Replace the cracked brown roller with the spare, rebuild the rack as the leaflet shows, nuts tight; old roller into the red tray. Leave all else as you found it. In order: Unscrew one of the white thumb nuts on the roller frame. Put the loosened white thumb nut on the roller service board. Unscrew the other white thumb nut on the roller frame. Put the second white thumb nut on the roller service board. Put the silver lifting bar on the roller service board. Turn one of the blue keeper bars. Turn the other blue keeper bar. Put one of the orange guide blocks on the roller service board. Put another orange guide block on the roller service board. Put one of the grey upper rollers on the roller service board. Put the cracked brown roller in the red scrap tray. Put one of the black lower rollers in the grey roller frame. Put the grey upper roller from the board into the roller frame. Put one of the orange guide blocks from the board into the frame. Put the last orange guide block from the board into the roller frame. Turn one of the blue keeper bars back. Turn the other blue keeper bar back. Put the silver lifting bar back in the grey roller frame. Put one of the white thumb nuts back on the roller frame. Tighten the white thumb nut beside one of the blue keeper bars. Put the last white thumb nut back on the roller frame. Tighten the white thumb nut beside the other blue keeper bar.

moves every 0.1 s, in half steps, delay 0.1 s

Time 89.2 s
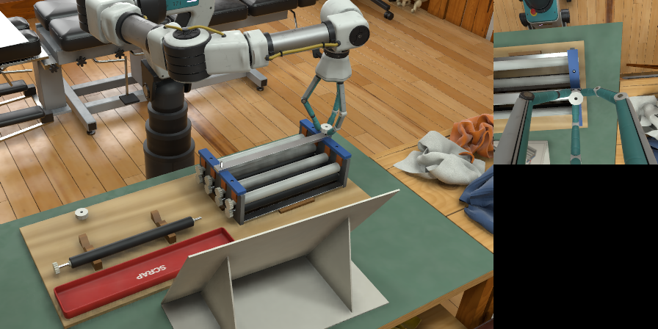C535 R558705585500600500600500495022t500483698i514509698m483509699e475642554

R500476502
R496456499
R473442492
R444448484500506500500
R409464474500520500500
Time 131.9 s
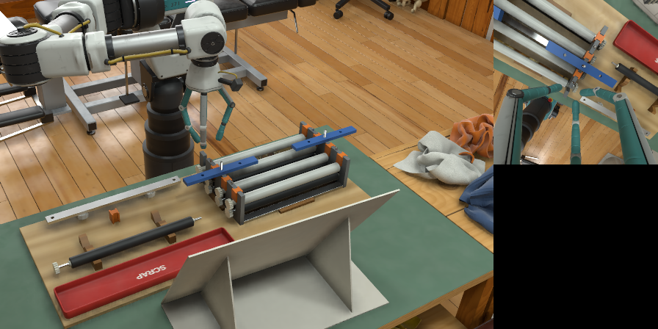C535 R485700560499600500414499448033t500462699i514508699m487508699e399636533

R615498576e629486501
R614500578e631490510
R614498578
R614498578
R614498578
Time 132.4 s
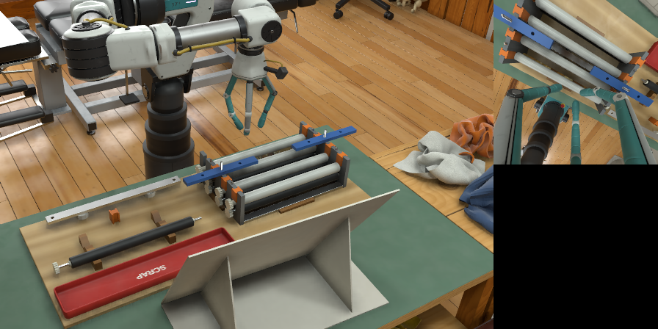C535 R510700576500600500414500449033t500462699i514508699m487508699e430632534

R614498578
R614500578
R612506577
R607516574
R585534559
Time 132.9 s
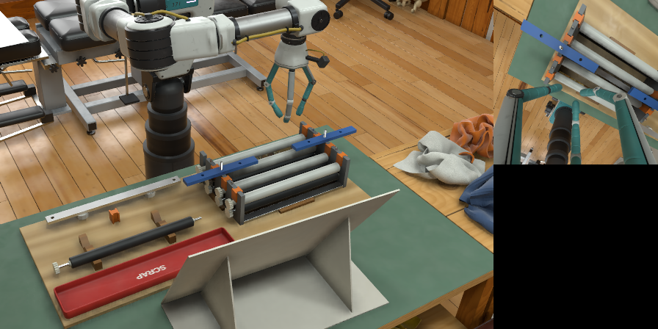C535 R535700592499600500414499449033t500462699i514508699m487508699e458631544

R561546542
R532538521
hold
hold
hold
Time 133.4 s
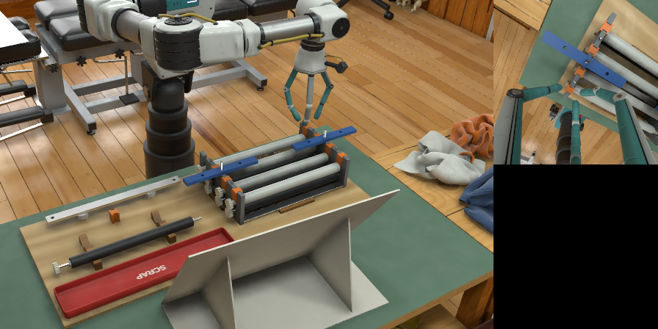C535 R545707599500600500414500449033t500462699i514508699m487508699e470635551

hold
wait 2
R500500502
hold
hold
Ri489493499m511494499
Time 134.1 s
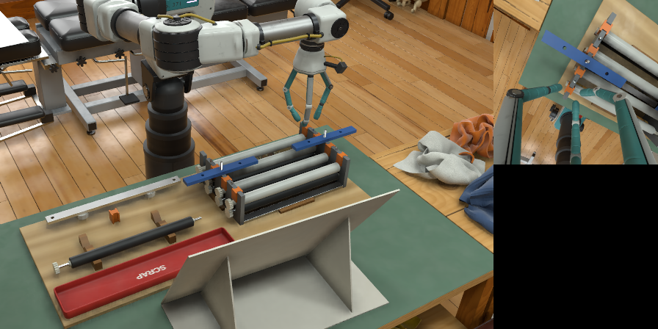C535 R545707598500600500414500449033t500462699i514508699m487508699e470635551

hold
hold
hold
Rm502499499
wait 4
R499514504
R497530505500500502500
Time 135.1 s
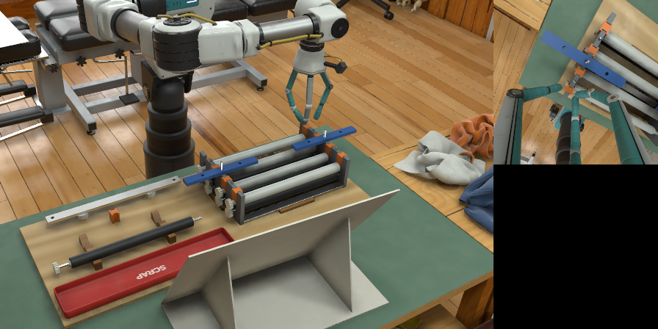C535 R545707598500600500414500449020t500462699i505502699m495502699e470635551

R497542505
R499540504
R503530505
R505520507
R507508506
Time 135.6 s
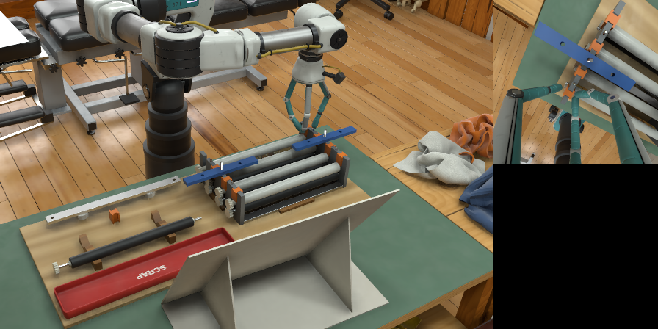C535 R545715599499600500414500449020t500462699i505502699m495502699e471640551

hold
hold
hold
Rt500514500
Rt500517500
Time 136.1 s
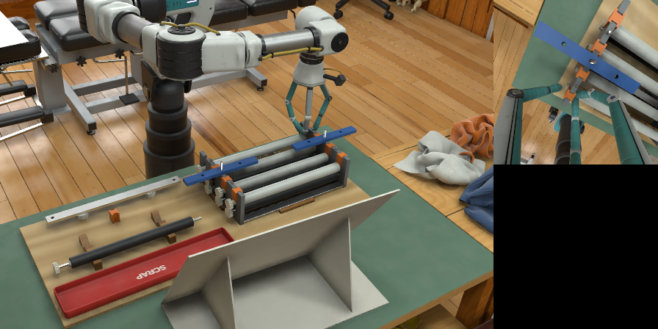C535 R546716599499600500414500449018t500465700i505502699m495502699e472640551

Rt500515500
Rt500509500
Rt500513499
Rt500516497
R498500502t500520495
Rt500521494i496496498m505496498
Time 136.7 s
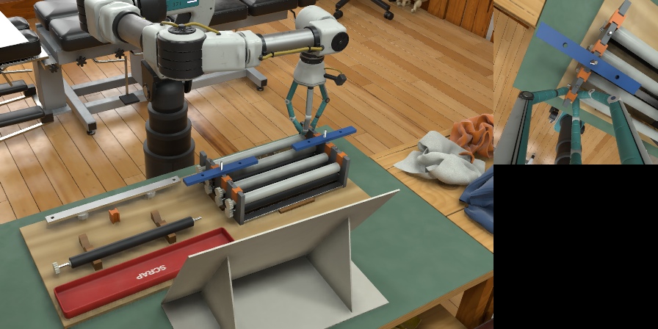C535 R546716600500600500414500449011t500477701i505504699m495504699e472640551

Rt500522492i494494496m507494496
Rt500521492i492491495m509491495
Rt500520492i491488494m511488494
Rt500520492i489485493m512485493
Rt500521492i488483492m514483491
R496494499
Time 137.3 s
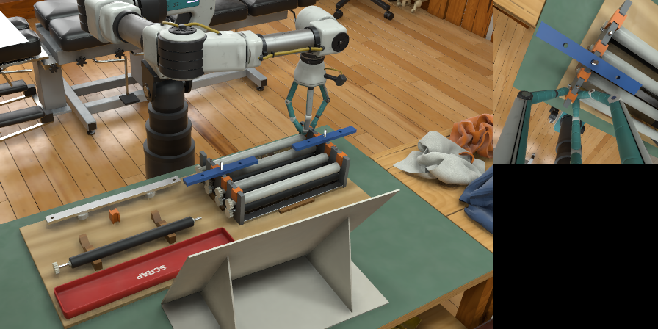C535 R546716600500600500414500449009t500478699i505503698m496503698e472640551

R496478501
R498458502
R498442502
R496436499e495462503
R482428490
